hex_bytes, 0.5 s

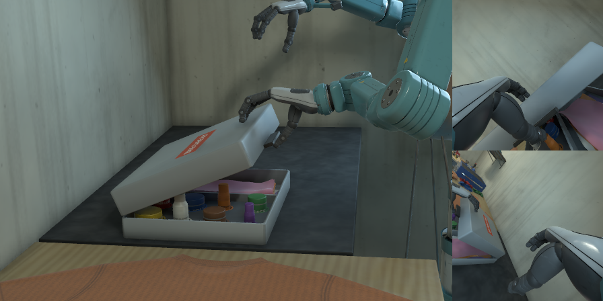R 115 206 1892, -37 90 -23, -77 -44 -47, 80, tips 15 0 125, 21 94 126, 4 95 125. L 63 350 1497, -62 78 12, 76 63 -16, 74, tips 15 -2 124, 21 -91 125, 4 -91 125. Base. Camera 540, -1 25 97, 100 3 0

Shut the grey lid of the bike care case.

8008008008008008002AB8008008008008008008008008008098DD8968868067E43C58047FC8058017F1801800800800800800800
